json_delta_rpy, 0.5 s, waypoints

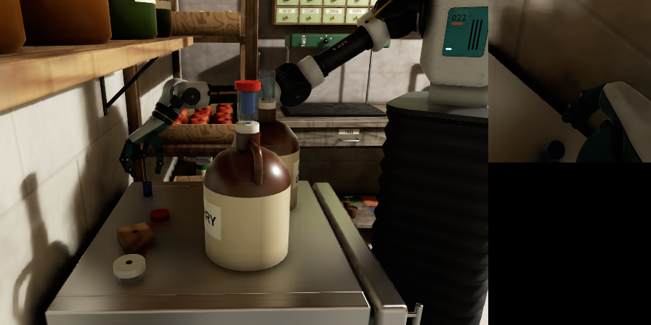R 533 -625 71, 12 17 -98, 80 -60 0, 47, tips 15 16 124, 23 77 125, 6 78 125, -10 40 66, -21 39 60. Base. Camera 1137 136 415, -76 -56 -32, -59 81 0

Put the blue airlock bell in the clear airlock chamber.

{"arm": {"position": {"x": -2.4, "y": 1.3, "z": -25.0}, "rotation": {"roll": -0.1, "pitch": 0.0, "yaw": 0.0}, "grip": 0.39, "thumb": {"thumb_x": 0.0, "thumb_y": 6.2, "thumb_z": 0.0}, "index": {"index_x": 0.0, "index_y": -5.1, "index_z": 0.0}, "middle": {"middle_x": 0.0, "middle_y": -5.1, "middle_z": 0.0}, "ring": {"ring_x": -0.2, "ring_y": -0.1, "ring_z": -0.4}, "little": {"little_x": 0.0, "little_y": 0.0, "little_z": -1.5}}}
